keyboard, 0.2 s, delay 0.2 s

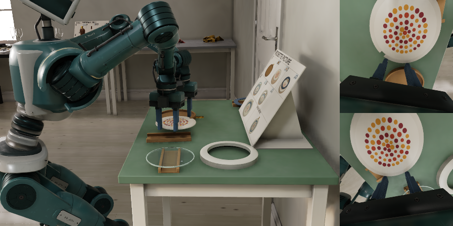R -22 411 1175, -1 100 -5, 94 -1 -35, 47. L 31 410 1322, 0 100 4, -95 -1 32, 46. Base. Camera 468, -1 29 96, 100 4 0

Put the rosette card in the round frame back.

R> a1 w4 e2 x1 L> d4 w2 e2 x1
